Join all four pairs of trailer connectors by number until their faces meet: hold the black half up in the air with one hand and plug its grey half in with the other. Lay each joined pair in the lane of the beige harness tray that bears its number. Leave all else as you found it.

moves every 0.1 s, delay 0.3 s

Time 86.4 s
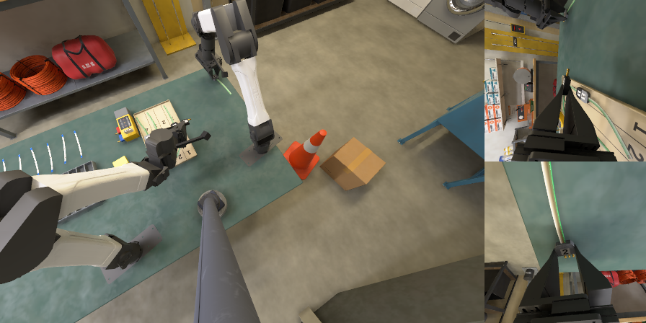C569 R467657422481597516425496433031 L447633339485535593511594467009

R501460484498492502500
R501463469497484504500
R499473450495476505500
R498484435493469506500
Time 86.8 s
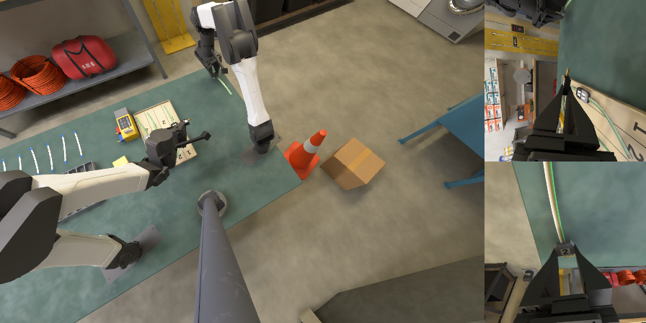C569 R466651421481597514427495432031 L447633339485535593511594467009

R497491425491466506500
R497494423490465505500
R499495423490465505500 L500495500502499499500
R500496423491465506500
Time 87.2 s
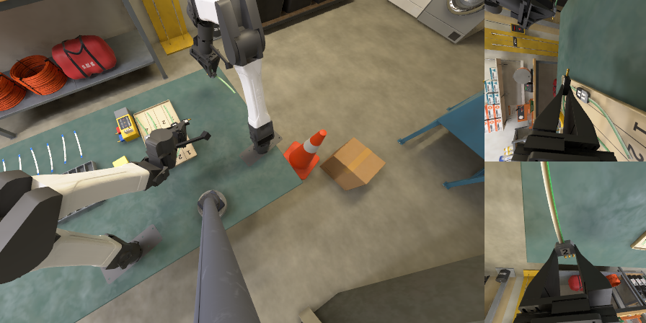C569 R467641405473596502448487416031 L447633339485535593511594467009

R501495423491465506500
R500494426491466506500 L500497500501500499500
R497495434492470505500
R493496443493475504500
